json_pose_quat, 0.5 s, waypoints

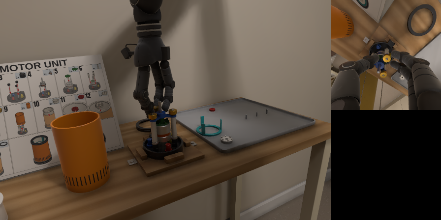R 577 -61 130, 0 0 -100, 27 -96 0, 31, tips 0 -30 177, 15 23 178, -15 24 178. Base. Camera 163 308 307, 68 -66 -32, -71 -70 -7
{"arm": {"position": [0.577, -0.061, 0.130], "rotation": [0.002, 0.991, 0.136, -0.001], "gripper": 0.031, "thumb": [0.000, -0.030, 0.177], "index": [0.015, 0.023, 0.178], "middle": [-0.015, 0.024, 0.178]}, "base": [0.000, 0.000, 0.000]}

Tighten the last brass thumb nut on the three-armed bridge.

{"arm": {"position": [0.578, -0.058, 0.131], "rotation": [0.002, 0.991, 0.136, 0.000], "gripper": 0.022, "thumb": [0.000, -0.022, 0.176], "index": [0.015, 0.020, 0.178], "middle": [-0.015, 0.020, 0.178]}}
